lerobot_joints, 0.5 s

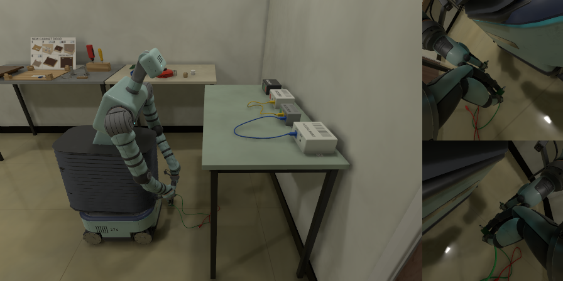R joints 40 6 -63 39 61 -18 -59, 317 0 160, 3 -12 -99, 6 99 -11, 8, tips 13 29 104, 20 50 106, 6 48 105. L joints 33 16 -47 49 77 -32 -87, 325 98 161, 5 9 -99, 6 99 10, 7, tips 12 -27 105, 20 -47 105, 5 -46 105. Torso joints 18. Base. Camera 571 -1195 1343, 1 87 -50, 100 -1 0
{"right_j1.pos": 40.3, "right_j2.pos": 5.7, "right_j3.pos": -62.6, "right_j4.pos": 38.9, "right_j5.pos": 61.4, "right_j6.pos": -18.2, "right_j7.pos": -59.1, "right_grip.pos": 9, "right_thumb_x.pos": 13.1, "right_thumb_y.pos": 28.8, "right_thumb_z.pos": 104.2, "right_index_x.pos": 19.8, "right_index_y.pos": 49.8, "right_index_z.pos": 105.5, "right_middle_x.pos": 5.6, "right_middle_y.pos": 48.0, "right_middle_z.pos": 104.8, "left_j1.pos": 32.7, "left_j2.pos": 16.4, "left_j3.pos": -47.0, "left_j4.pos": 49.0, "left_j5.pos": 77.5, "left_j6.pos": -32.2, "left_j7.pos": -86.9, "left_grip.pos": 9, "left_thumb_x.pos": 12.1, "left_thumb_y.pos": -26.6, "left_thumb_z.pos": 105.1, "left_index_x.pos": 19.6, "left_index_y.pos": -47.4, "left_index_z.pos": 105.1, "left_middle_x.pos": 4.9, "left_middle_y.pos": -46.0, "left_middle_z.pos": 104.9, "t1.pos": 17.8, "forward.pos": 0.0, "left.pos": 0.0, "turn_left.pos": 0.0}

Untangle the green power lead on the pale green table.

{"right_j1.pos": 40.3, "right_j2.pos": 5.7, "right_j3.pos": -62.6, "right_j4.pos": 38.8, "right_j5.pos": 61.5, "right_j6.pos": -18.1, "right_j7.pos": -59.2, "right_grip.pos": 0, "right_thumb_x.pos": 14.2, "right_thumb_y.pos": 40.5, "right_thumb_z.pos": 100.3, "right_index_x.pos": 19.3, "right_index_y.pos": 44.5, "right_index_z.pos": 103.8, "right_middle_x.pos": 5.0, "right_middle_y.pos": 41.5, "right_middle_z.pos": 101.6, "left_j1.pos": 32.7, "left_j2.pos": 16.3, "left_j3.pos": -47.0, "left_j4.pos": 48.9, "left_j5.pos": 77.6, "left_j6.pos": -32.2, "left_j7.pos": -87.0, "left_grip.pos": 0, "left_thumb_x.pos": 12.0, "left_thumb_y.pos": -38.9, "left_thumb_z.pos": 101.1, "left_index_x.pos": 19.0, "left_index_y.pos": -43.6, "left_index_z.pos": 103.8, "left_middle_x.pos": 4.5, "left_middle_y.pos": -38.5, "left_middle_z.pos": 101.1, "t1.pos": 18.0, "forward.pos": -0.9, "left.pos": -0.5, "turn_left.pos": 0.0}
